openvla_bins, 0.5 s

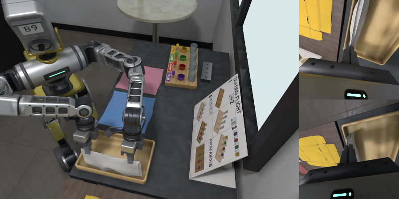R -249 205 857, -8 85 52, 21 -49 85, 2. L -74 237 830, -8 85 52, 21 -49 84, 2. Base. Camera 1665, 1 -68 -73

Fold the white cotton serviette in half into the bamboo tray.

131 129 154 111 124 131 4 132 129 153 111 124 131 2 128 128 128
